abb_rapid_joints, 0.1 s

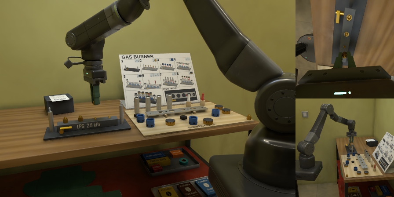R joints -59 49 63 0 68 -59, 429 487 113, 0 0 -100, 88 48 0, 15. Torso joints 435. Base. Camera -409 337 325, 97 -6 -24, -6 -100 -1
MoveAbsJ [-58.9,48.7,63.0,0.0,68.4,-59.5], vmax, fine, tool0;
g_MoveTo 15.3;
Set_torso [435.4];
Set_base [0.0,0.0,0.0];

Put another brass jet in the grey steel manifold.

MoveAbsJ [-59.4,49.8,63.5,0.4,66.6,-60.0], vmax, fine, tool0;
g_MoveTo 9.4;
Set_base [0.0,-0.1,0.0];
